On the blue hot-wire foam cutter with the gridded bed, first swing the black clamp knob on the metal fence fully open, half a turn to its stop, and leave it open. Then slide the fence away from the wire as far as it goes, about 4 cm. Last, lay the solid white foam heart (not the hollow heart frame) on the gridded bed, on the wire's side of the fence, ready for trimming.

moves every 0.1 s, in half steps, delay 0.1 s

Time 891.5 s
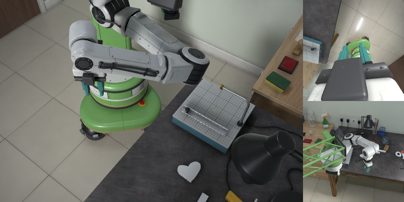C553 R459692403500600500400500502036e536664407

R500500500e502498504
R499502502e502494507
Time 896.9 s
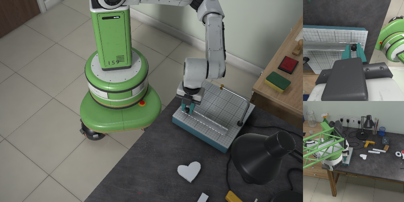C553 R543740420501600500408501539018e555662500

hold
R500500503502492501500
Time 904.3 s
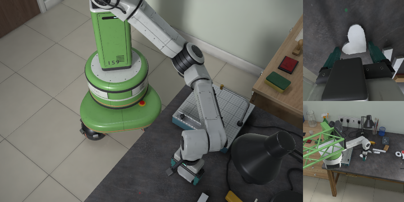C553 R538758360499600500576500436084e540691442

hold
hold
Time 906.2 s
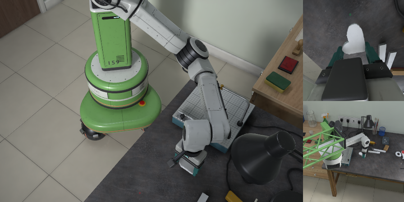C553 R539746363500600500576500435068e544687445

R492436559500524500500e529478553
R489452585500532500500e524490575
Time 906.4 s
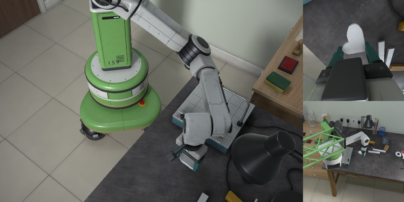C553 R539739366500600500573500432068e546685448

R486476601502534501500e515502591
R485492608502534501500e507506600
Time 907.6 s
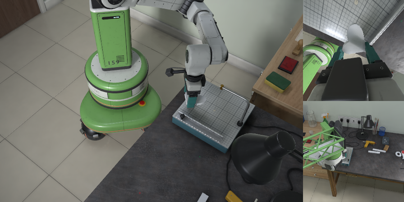C553 R546732430500600500504500400068e544676513

R548534543500516500500e483496530
R528544526
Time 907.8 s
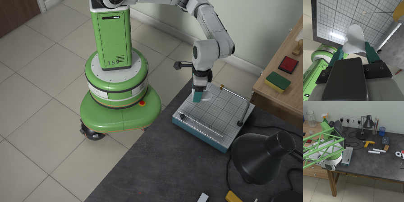C553 R555735438500600500492500400068e541673520

R513544513501502498500
R505534504
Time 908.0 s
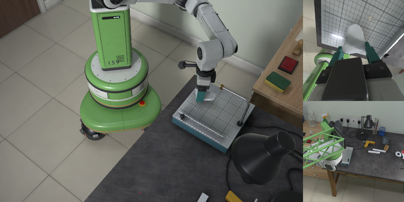C553 R557739440500600500490500400068e540674521

R500524500
R500512500500500500500
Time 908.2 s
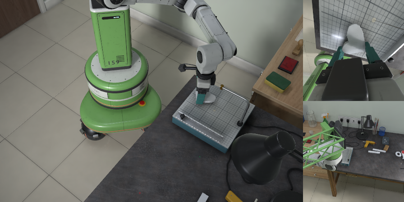C553 R557743440500600500490500401068e539676520

hold
hold
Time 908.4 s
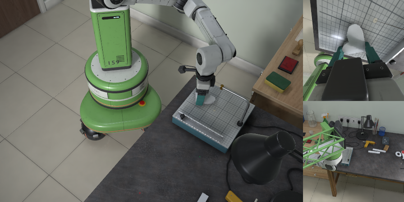C553 R557745440500600500490500401068e539677520

R500500500500500500517
hold
hold
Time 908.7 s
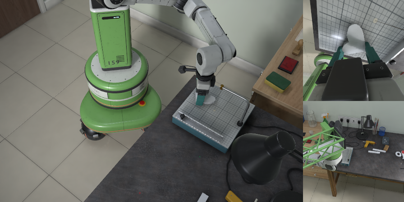C553 R557745440500600500490500401068e539677520

hold
hold
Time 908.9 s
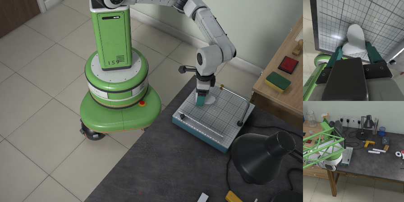C553 R558745440500600500490500401081e539677520

hold
R498496499
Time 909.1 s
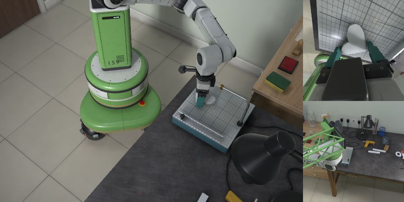C553 R557745440500600500490500401085e539677520

R498476499
R497452503
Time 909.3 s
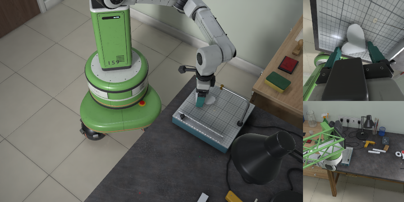C553 R557744440500600500490500401085e539677520

R484430513
R469418521e498458530
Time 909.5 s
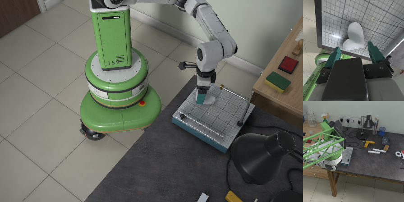C553 R557738441500600500490500401085e540675521

R455420532e491456539
R447428539
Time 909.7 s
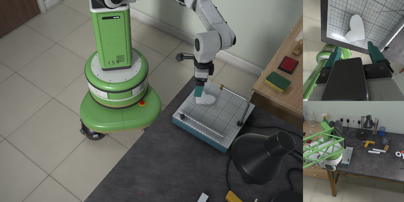C553 R553728443500600500490500401085e540670524

R451444537
R464458527
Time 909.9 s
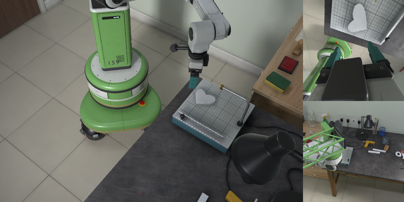C553 R547721448500600500490500401085e538666529

R480478515
hold
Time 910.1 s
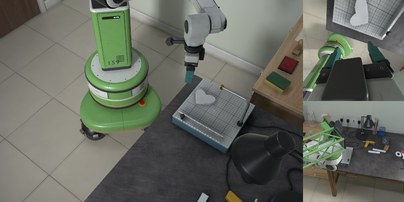C553 R544717450500600500490500401085e536664532

hold
hold
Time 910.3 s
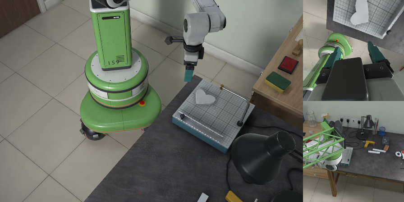C553 R543717451500600500490500401085e535664532

hold
hold
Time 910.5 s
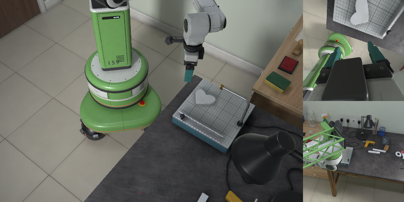C553 R543717451500600500490500401085e535664532

hold
hold
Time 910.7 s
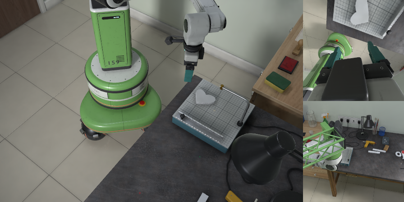C553 R543717451500600500490500401085e535664532

hold
hold
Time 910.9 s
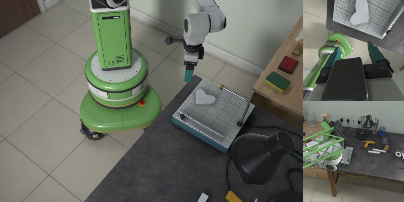C553 R543717451500600500490500401085e535664532

done
